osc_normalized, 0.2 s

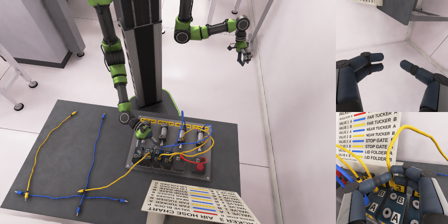R 654 -235 137, 99 -14 -10, -14 -99 1, 0, tips 0 -9 127, 12 5 132, -12 9 130. L 384 480 245, 87 -17 -47, -44 21 -88, 31, tips 0 24 129, 12 -24 130, -12 -24 130. Base. Camera 963 -280 1073, -46 21 -86, 38 92 2

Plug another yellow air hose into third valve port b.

[-0.011, -0.001, -0.037, 0.011, 0.017, 0.001, 1.00, 0.000, 0.000, 0.000, 0.000, 0.000, 0.000, 0.000, 0.000, 0.000, 0.000, 0.000, 0.000, 0.000, 0.000, 0.000, 0.51, 0.000, 0.000, 0.000, 0.000, 0.000, 0.000, 0.000, 0.000, 0.000, 0.000, 0.000, 0.000]
